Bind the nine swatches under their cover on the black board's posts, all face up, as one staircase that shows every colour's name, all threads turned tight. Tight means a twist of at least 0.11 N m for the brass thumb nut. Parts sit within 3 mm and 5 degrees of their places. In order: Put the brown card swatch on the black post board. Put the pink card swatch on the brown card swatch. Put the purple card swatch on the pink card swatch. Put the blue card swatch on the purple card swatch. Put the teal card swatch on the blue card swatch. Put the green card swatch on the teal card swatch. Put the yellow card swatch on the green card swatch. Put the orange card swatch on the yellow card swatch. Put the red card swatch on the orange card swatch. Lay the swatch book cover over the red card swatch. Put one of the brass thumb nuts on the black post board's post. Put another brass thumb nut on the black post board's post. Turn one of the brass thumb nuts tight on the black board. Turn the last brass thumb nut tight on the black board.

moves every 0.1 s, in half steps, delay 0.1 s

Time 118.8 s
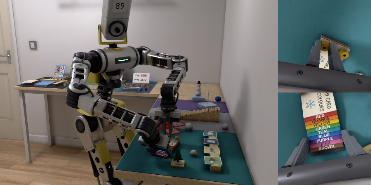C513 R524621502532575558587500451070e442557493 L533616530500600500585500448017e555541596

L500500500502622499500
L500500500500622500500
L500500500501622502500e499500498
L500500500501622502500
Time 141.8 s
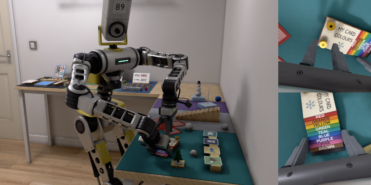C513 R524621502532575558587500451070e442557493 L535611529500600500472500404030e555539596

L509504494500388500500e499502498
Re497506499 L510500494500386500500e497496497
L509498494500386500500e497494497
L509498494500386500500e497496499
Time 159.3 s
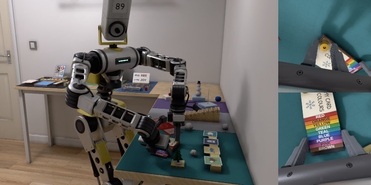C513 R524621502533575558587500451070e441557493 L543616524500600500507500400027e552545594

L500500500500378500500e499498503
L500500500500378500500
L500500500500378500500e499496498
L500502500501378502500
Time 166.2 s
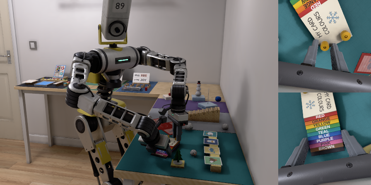C513 R524621502533575558587500451070e442557493 L543616524500600500450500587027e552543594

L500498500500568500500
L500500500500614500500
L500500500500622500500e500502500
L500500500500622500500
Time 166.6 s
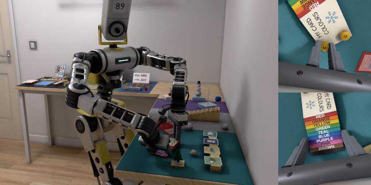C513 R524621502533575558587500451070e441557493 L543616524500600500495500600016e552544594

L500500500500622500500e499498498
L500500500500622500500
L500500500500622500500
L500500500500622500500e499500498
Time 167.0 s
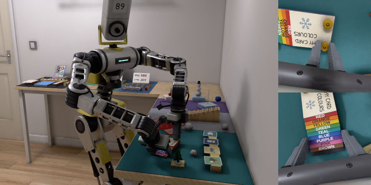C513 R524621502533575558587500451070e441557493 L543616524500600500567500574016e552544594

L499500498500622500500
L499500498500622500500
L499500498500622500500e497500499
L500500500500622500500
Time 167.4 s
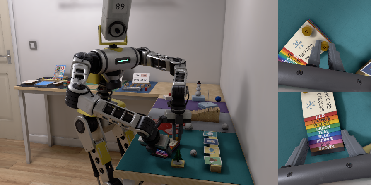C513 R524621502533575558587500451070e441557493 L543616524500600500598500483016e552545594

L500500500500622500500
L500500500500622500500e499500498
L500500500500622500500
L500500500500622500500
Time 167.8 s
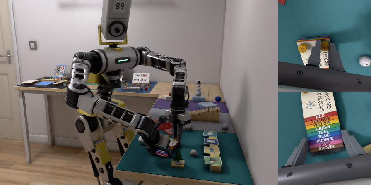C513 R524621502533575558587500451070e441557493 L543616524500600500548500412016e552545594

L498500501500622500500e500498500
L500500500500622500500
L499500498500622500500
L500500500500622500500e501500502
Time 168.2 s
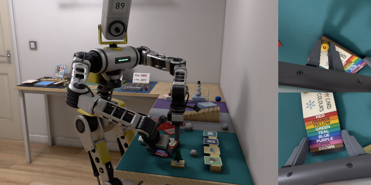C513 R524621502533575558587500451070e442557493 L543616524500600500472500404016e552545594

L500500500500622500500
L500500500500622500500
L500500500500614500500e501498497
L500500500500574500500
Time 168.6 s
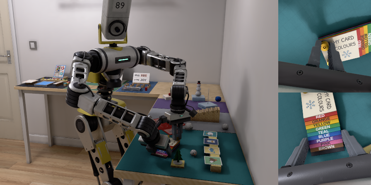C513 R524621502533575558587500451070e442557493 L543616524501600500404500472016e552545594

hold
hold
hold
L500500500500450500511
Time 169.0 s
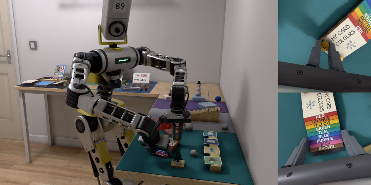C513 R524621502533575558587500451070e442557493 L543616524501600500400501494016e552545594

L500500500500400500500
L500500500500380500500e499498498
L500500500500378500500
L500498500500378500500
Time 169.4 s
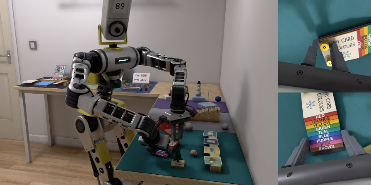C513 R524621502533575558587500451070e442557493 L543616524501600500419500441027e552545594

L500500500500378500500e499498503
L500500500500378500500
L498500501500378500500
L498500501500378500500e501498502
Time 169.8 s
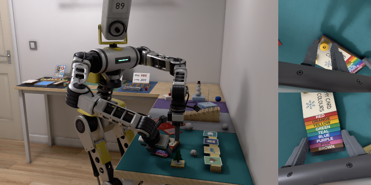C513 R524621502533575558587500451070e442557493 L543616524500600500496500400027e552545594

L500500500500378500500
L499500498500378500500e498496501
L500500500500378500500
L500500500500378500500
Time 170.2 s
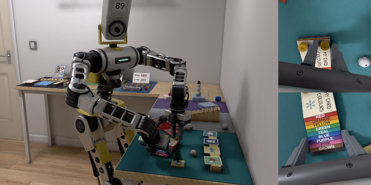C513 R524621502533575558587500451070e442556493 L543616524500600500583500444027e552545594

L501500502500378500500e503496501
L502500499498378501500
L502498499500378500500
L500500500501378502500e499494498
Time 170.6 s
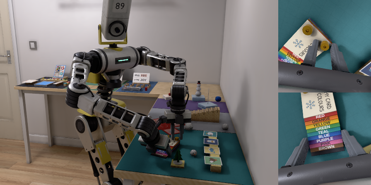C513 R524621502533575558587500451070e442557493 L543616524500600500598500519027e552544594

L498500501500378500500
L500498500500378500500
L500500500500378500500
L500500500500378500500e500498500
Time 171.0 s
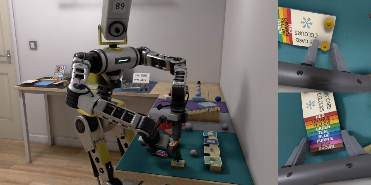C513 R524621502533575558587500451070e442557493 L543616524500600500546500589027e552544594

L500500500500378500500
L499500498500378500500
L500502500500394500481e499498498
L500500500500478500500
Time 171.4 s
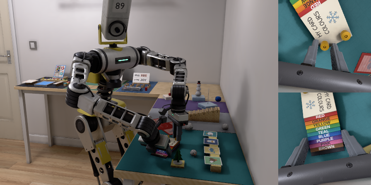C513 R524621502533575558587500451070e442557493 L543616524500600500459500591027e552544594

L500498500498568501500
L500498500498612501500e503498501
L500498500499622498500
L500498500499624498500
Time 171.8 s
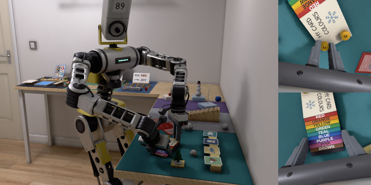C513 R524621502533575558587500451070e442557493 L543616524500600500494500600017e552544594

L500500500500622500500
L500500500500622500500e499498498
L500500500500622500500
L500498500500622500500
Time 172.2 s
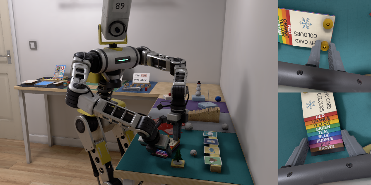C513 R524621502533575558587500451070e442557493 L543616524500600500575500566017e552544594

L500500500500622500500
L500500500500622500500e498498496
L500500500500622500500
L499500498500624500500
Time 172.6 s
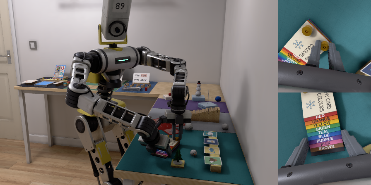C513 R524621502533575558587500451070e442557493 L543616524499600500600501494017e552545594

L500500500500624500500e498498501
L500500500500622500500
L500500500500622500500
L498500501500622500500
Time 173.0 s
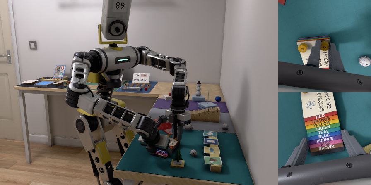C513 R524621502533575558587500451070e442556493 L543616524500600500548500412017e552545594

L500500500500622500500e501496502
L500500500500622500500
L500500500500624500500
L500500500500624500500
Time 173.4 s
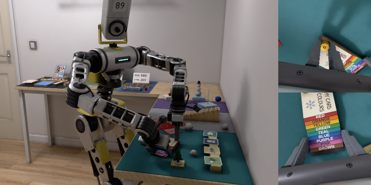C513 R524621502533575558587500451070e442557493 L543616524500600501461501408017e552545594

L500500500500622500500e502494499
L500500500500622500500
L499500498500614500500
L500500500500574500500
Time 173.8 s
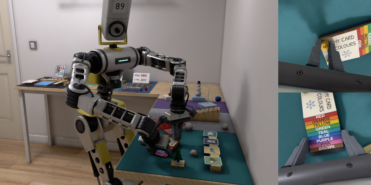C513 R524621502533575558587500451070e441557493 L543616524501600500404501472016e552545594

hold
hold
hold
R500500500500500500516 L500500500500502500524
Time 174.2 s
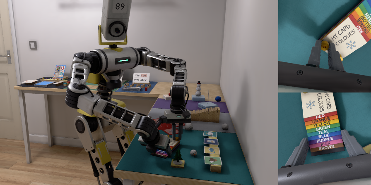C513 R524621502533575558587500451070e441557493 L543616524501600500400501494016e552545594

hold
hold
hold
R500494500 L500494500
R500484500 L500484500
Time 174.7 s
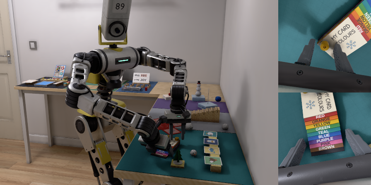C513 R524621502533575558587500451086e441557493 L543616524501600500400501495040e552545594

R497464497 L500464500500494500500
R495442493 L501440502500486500500e510462509
R491422482 L506422510500478500500e519450514
R484412472 L515414522500470500500
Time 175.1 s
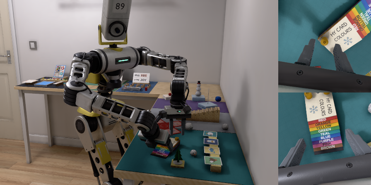C513 R523611501533575558587500451086e439551492 L543606525501600500401501488040e555538595

R479420465 L521420535501462502500
R480430463 L524430542501460502500
R483454468 L523456540500466500500
R488476477 L516478528500474500500
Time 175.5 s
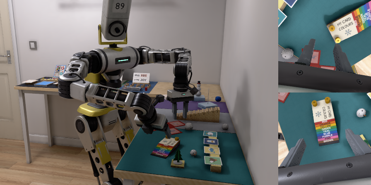C513 R519595494533575558587500451086e435546490 L548591532500600500408500462040e562530604

R493492488 L509492516503484501500
L505498507503492501500
L501500502500498500500
R500502500
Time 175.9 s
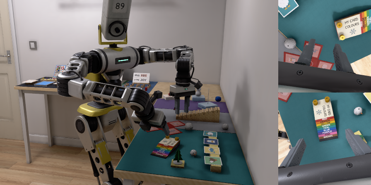C513 R518593491533575558587500451086e435545490 L550589535500600500412500452040e563530606

L499500498
hold
R500500500
hold
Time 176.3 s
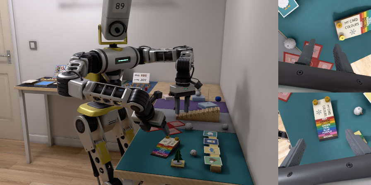C513 R518594491533575558587500451086e435545490 L549589535500600500412500452040e563530606

hold
hold
hold
hold
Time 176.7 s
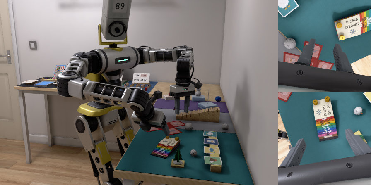C513 R518594491533575558587500451086e435545490 L549589535500600500412500453040e563530606

hold
hold
hold
hold
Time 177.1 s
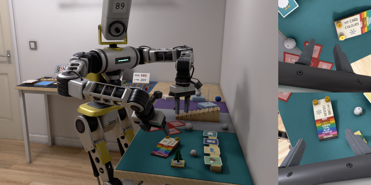C513 R518594491533575558587500451086e435545490 L549589535500600500412500453040e563530606

done
